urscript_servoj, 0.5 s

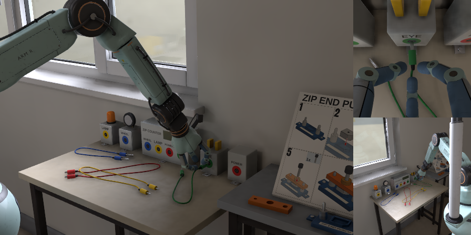R joints 18 50 91 82 13 20, 631 -163 65, 52 3 -85, -37 -89 -26, 19, tips 0 -18 146, 15 9 146, -15 9 146. Torso joints 286. Base. Camera -389 -1087 653, 68 67 -30, 70 -72 -3
servoj([0.3101, 0.8798, 1.5893, 1.4373, 0.2233, 0.3527])
rq_move(220)
set_thumb([0.000, -0.018, 0.146])
set_index([0.015, 0.009, 0.146])
set_middle([-0.015, 0.009, 0.146])
set_torso([0.286])
set_base([0.000, 0.000, 0.0000])

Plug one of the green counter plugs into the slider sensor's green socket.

servoj([0.3122, 0.8817, 1.5892, 1.3329, 0.2202, 0.4314])
set_middle([-0.015, 0.010, 0.146])
